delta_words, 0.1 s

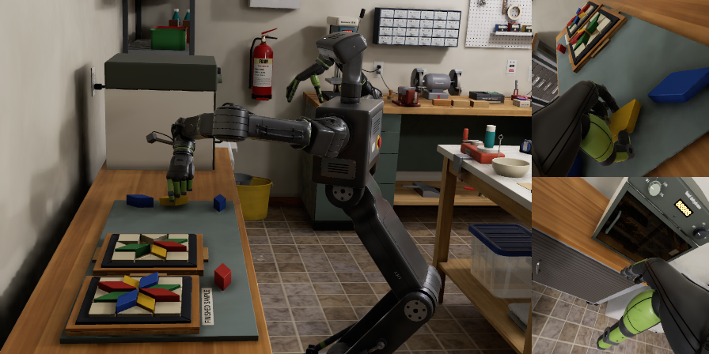R 160 355 2503, 1 100 0, -100 1 5, 96, tips 15 -12 123, 21 106 124, 4 106 125, -13 107 122, -28 104 102. L -247 585 1908, -1 100 -1, 4 1 100, 18, tips 17 -24 106, 17 -69 107, 7 -44 67, -10 -40 59, -21 -40 54. Base. Camera 615, 1 25 97, 100 -4 0

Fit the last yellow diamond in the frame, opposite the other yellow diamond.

R right 0 tipaway 0t500500500 L left 1 up 25 near 13 cw 3 close 15t501493498i501506498m500500497r500499498l500499498 B500500500
